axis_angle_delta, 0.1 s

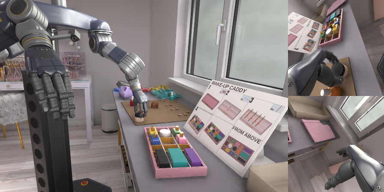R 401 -331 1013, 0 0 -100, 94 -34 0, 96, tips 15 -12 123, 21 106 124, 4 106 125, -13 107 122, -28 104 102. L 289 281 789, 0 0 -100, -88 47 0, 44, tips 15 -17 125, 24 -76 126, 6 -76 125, -10 -40 65, -22 -39 59. Base. Camera 762 -610 1143, -43 87 -24, 89 45 2

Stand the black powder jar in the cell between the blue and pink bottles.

right rotation: -1.00 0.00 0.03 0.1
left position: 0.0 0.0 0.1; gripper: 2.8; thumb: 0.1 -1.9 -0.4; index: -0.1 0.9 -0.2; middle: 0.0 0.9 -0.2; ring: 0.0 0.0 -0.2; little: 0.1 -0.1 -0.3
base: 0.0 0.0 0.0
